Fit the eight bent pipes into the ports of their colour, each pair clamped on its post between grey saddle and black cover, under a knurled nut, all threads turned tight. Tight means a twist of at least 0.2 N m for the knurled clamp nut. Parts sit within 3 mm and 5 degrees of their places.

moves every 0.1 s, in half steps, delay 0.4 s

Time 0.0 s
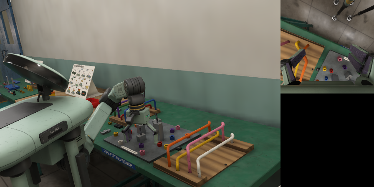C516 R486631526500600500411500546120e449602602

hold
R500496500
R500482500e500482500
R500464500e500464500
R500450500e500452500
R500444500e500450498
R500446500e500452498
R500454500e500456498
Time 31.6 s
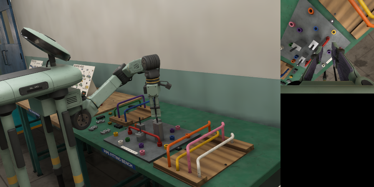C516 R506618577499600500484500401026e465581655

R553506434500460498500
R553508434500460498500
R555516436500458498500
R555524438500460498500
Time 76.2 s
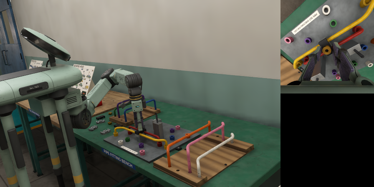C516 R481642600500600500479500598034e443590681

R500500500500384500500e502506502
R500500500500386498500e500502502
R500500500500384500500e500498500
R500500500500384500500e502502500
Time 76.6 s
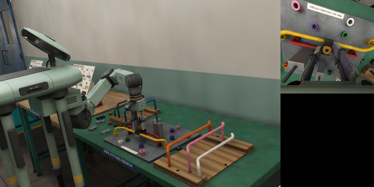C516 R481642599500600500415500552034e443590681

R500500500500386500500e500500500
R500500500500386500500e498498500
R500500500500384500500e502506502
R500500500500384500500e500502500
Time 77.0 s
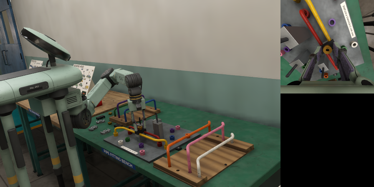C516 R481642600500600500404500472034e442589681

R500500500500384500500e498498500
R500500500500386500500e498496500
R500500500500386500500e500500500
R500500500500386500500e500500500
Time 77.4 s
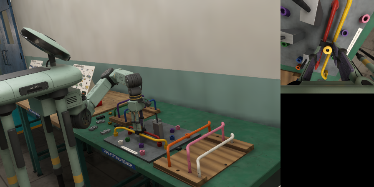C516 R481642599500600500454500411034e443590681

R500500500500386500500e502502500
R500500500500386500500e500500500
R500502500500384500500e502502500
R500500500500390500486
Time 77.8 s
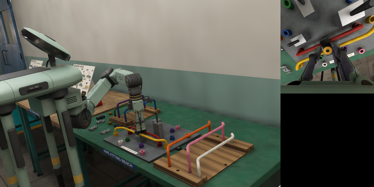C516 R481642599500600500534500406034e442589681

R500500500500428500500e488478497
R500500500500474500500
R500500500500538500500
R500500500500586500500
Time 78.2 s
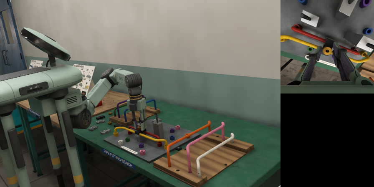C516 R481642599500600500595500469034e442588680

R500500500500608500500e535564507
R500500500500614500495
R500500500500614500500e516530501
R498500500500616500500e506512500
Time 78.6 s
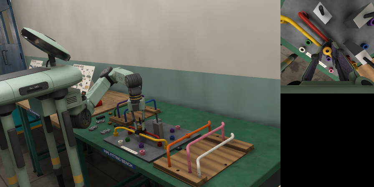C516 R481642599500600500598500481024e442588680

R498500500500614500500e500502500
R498500502500614500500e498500500
R498500502500614502500e496494500
R498500502500614502500e496496502
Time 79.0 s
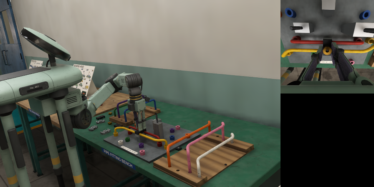C516 R481642599500600500556500417024e448599681

R498498502500614502500e498496500
R498498502500616500500e500504502
R498498502500612500500e498498500
R498498504500614500500e500504500
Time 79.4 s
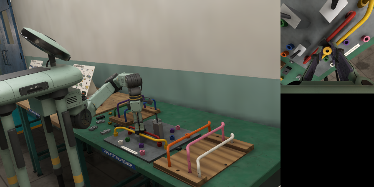C516 R481642599500600500470500405024e447598681

R498498504502612500500e500498498
R498498504502616500500e498496500
R500498504502614500500e502502500
R500498504502614500500e498496500
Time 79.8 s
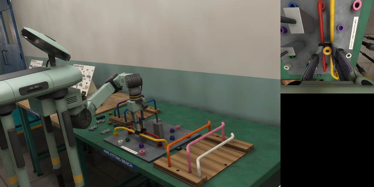C516 R481642599500600499414500448024e447599681

R500498504502614500500e500498500
R500498504502614500500e498496500
R500498504502612500500e498496500
R500498504502614500500e500500500
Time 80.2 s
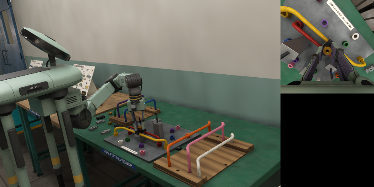C516 R481642599500600499403500525024e448599681

R500498504502614500500e498494500
R502498504502614500500e502500500
R502498504500612498500e498498500
R502498502500604498500
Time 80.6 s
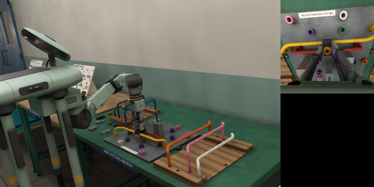C516 R481642599500600499461501592024e448599681

R502498502502566498500
R502498502502528500500
hold
hold
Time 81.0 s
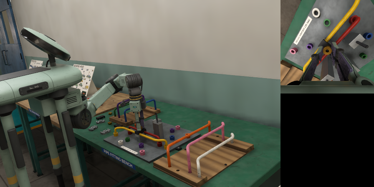C516 R481642599500600499531501595024e448600681

R502498502500482498510
R502500502500462498500e484476503
R500500502500430500500
R498500500500404500500
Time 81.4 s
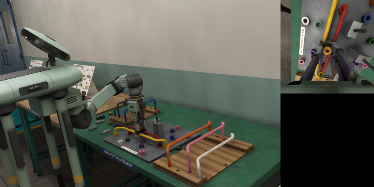C516 R481642599499600500557500582024e450603681

R500500500500390500500
R500500500500388500500e478458496
R500500500500386500500e488478497
R500500500500388500500e498496500
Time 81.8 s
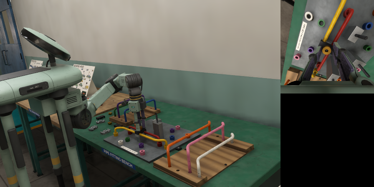C516 R481642600500600500525500597034e446595681

R500500500500388500500e502504502
R500500500500388500500e496494500
R500500500500384500500e498498500
R500498500500386500500e502506502
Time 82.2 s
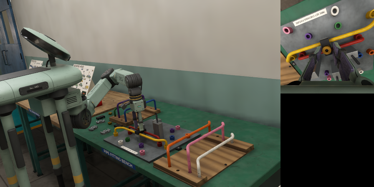C516 R481642599500600500456500590034e443590681

R500498500500386500500e500502502
R500500500500386500500e500500500
R500500500500386500500e502506502
R500500500500388500500e500500500
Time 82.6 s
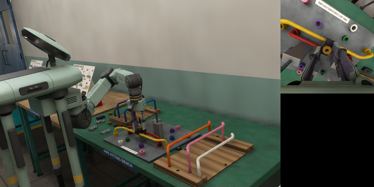C516 R481642600500600500405500531034e442589681

R500500500500386500500e500500500
R500500500500388500500e496494500
R500500500500386500500e498498500
R500500500500386500500e504506500
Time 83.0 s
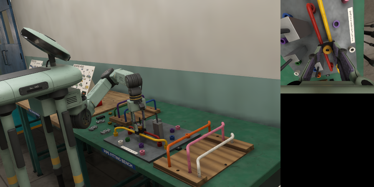C516 R481642599500600500412500453034e443590681

R500500500500384500500e502504500
R500500500500388500500e498498500
R500500500500384500500e498496498
R500500500500386500500e500498498
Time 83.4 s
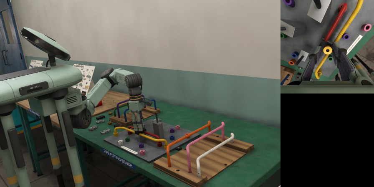C516 R481642600500600500473500404034e442589681

R500500500500388500500e502502500
R500500500500388500500e496490498
R500500500500386500500e496492498
R500500500500392500486
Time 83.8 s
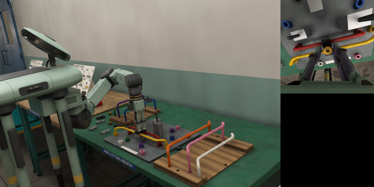C516 R481642599500600500552500415034e442590681

R500500500500428500500
R500500500500474500500e494490498
R500500500500536500500
R500500500500586500500
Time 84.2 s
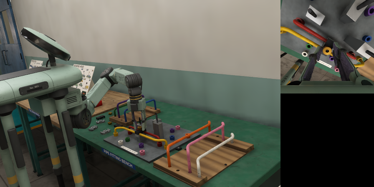C516 R481642599500600500599500487034e441587680

R500500500500610500500e535562507
R500500500500614500495
R500500500500612500500e522542502
R500500500500614500500e512524501
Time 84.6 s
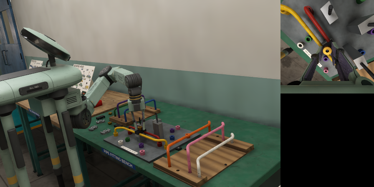C516 R481642599500600500600500499025e441587680

R498500500500614500500e502502498
R498500500500614500500e502502498
R498500500500614500500e500500500
R498500502500612502500e500500500
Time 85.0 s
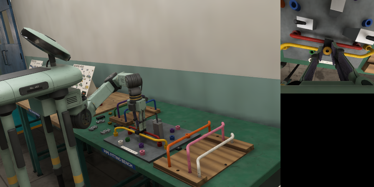C516 R481642599500600500570500429024e447598681

R498500502500616502500e502504500
R498500502502614500500e498498500
R498500502502616500500e500498500
R498500502502612500500e500498500
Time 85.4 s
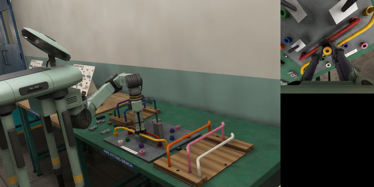C516 R482642599501600500487500401024e448599681

R498500504500612502500e498498500
R498500504500614500500e500502498
R498500504502612500500e498496500
R498498504502616500500e502502500
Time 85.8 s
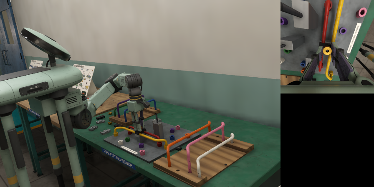C516 R481642599500600500419500441024e448599681

R500498504502616500500e500498500
R500498504502612500500e498494500
R500498504502614500500e496490500
R500498504502612500500e496492500
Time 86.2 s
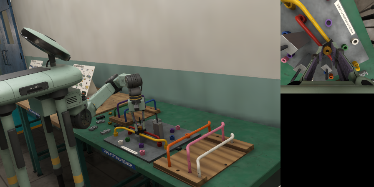C516 R481642599500600499402500518024e448600681

R500498504500612498500e494494500
R502498504500612498500e498500500
R502498504502614498500e496492500
R502498504502608500500e504504500
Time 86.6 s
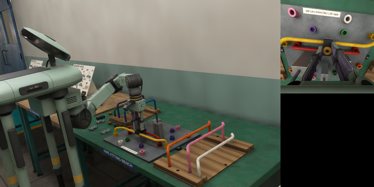C516 R481642599500600499437500578024e448599681

R502498502502568500500
R502498502500526500500
R502498502500504498500
hold
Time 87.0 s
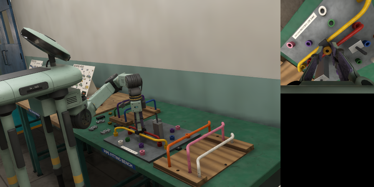C516 R481642599500600500522500598024e448599681

R502498502500496500510
R502498502500482500500
R502500502500462500500
R500500500500432500500
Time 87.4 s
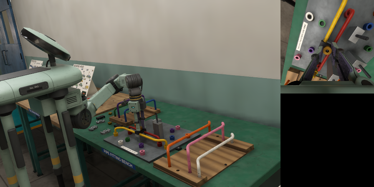C516 R481642599500600500542500591024e448601681

R500500500500406500500
R500500500500392498500
R500500500500390500500e482468497
R500500500500390500500e496492498
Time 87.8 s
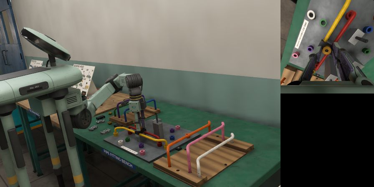C516 R481642599500600500525500597034e447597681

R500500500500388500500e498498500
R500500500500392500500e500502500
R500500500500392500500e498498500
R500500500500390500500e500498500
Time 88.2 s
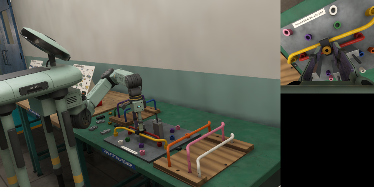C516 R481642599500600500461500592034e443590681

R500500500500390500500e500498500
R500500500500390500500e500502502
R500500500500390500500e502506502
R500500500500388500500e502506502
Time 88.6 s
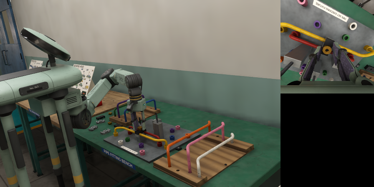C516 R481642599500600500407500538034e443590681

R500500500500392500500e498496500
R500500500500390500500e500500500
R500500500500390500500e498496500
R500500500500390500500e498498500
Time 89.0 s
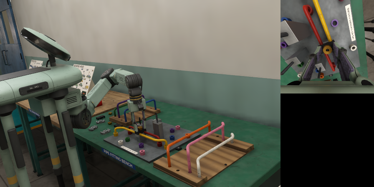C516 R481642600500600500408500461034e443590681

R500500500500390500500e500500500
R500500500500392500500e502502498
R500500500500392500500e502504500
R500500500500390500500e502504500
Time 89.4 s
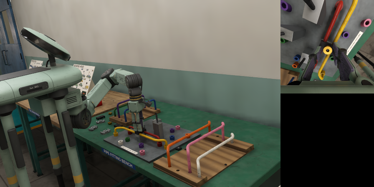C516 R481642599500600500462500407034e443590681

R500498500500390500500e498496498
R500500500500390500500e500500500
R500500500500390500500e492486499
R500500500500390500500e486472495
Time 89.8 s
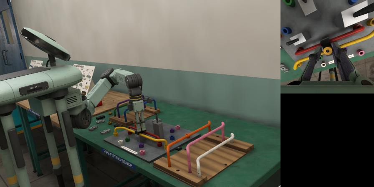C516 R481642600500600500547500412034e443590681

R500500500500398500486e492482495
R500500500500432500500
R500500500500478500500
R500500500500538500500e514526505
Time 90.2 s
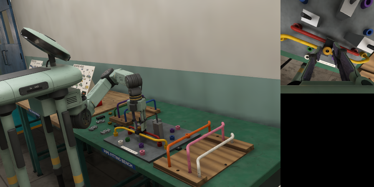C516 R481642599500600500593500462034e442589681

R500500500500584500500
R500500500500608500500e535564507
R500500500500616500495
R500500500500616500500e516532503
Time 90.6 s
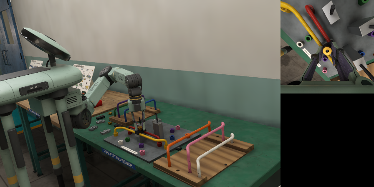C516 R481642599500600500600500507025e441588680

R500498500500614500500e506512502
R498498500500612500500e500502500
R498498500500612500500e498498500
R498498502500612500500e498502502
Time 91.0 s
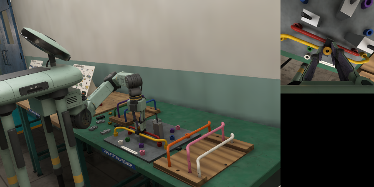C516 R481642599500600500584500445024e447597681

R498498502500612500500e496498502
R498498502500616502500e500500500
R498498502500616502500e498496500
R498498502500612500500e498498500
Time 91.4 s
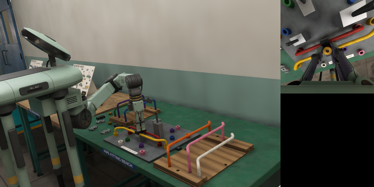C516 R481642599500600500518500402024e447599681

R498498502500614500500e502504500
R498498504502614500500e500500500
R498498504502612500500e500500500
R498498504502612500500e498496500
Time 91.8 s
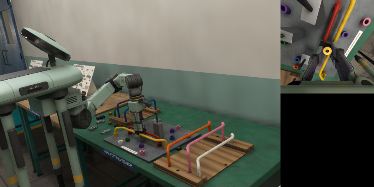C516 R481643599500600500434500425024e447599681

R500498504502612500500e496492500
R500498504502614500500e500500500
R500498504502614500500e498496500
R500498504502612500500e502502500
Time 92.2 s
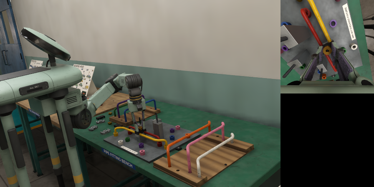C516 R481643599500600499401500487024e448599682

R500498504502612500500e498498502
R500498504502614500500e498494500
R500498504502612500500e500498500
R502498504500612500500e498498500
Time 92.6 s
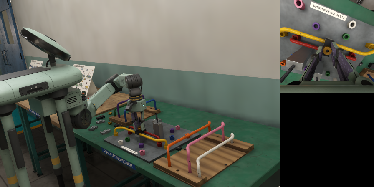C516 R481643599500600499428500570024e448600681

R502498504500604500500e502506500
R502498502502566498500
R502498502502528498500
hold
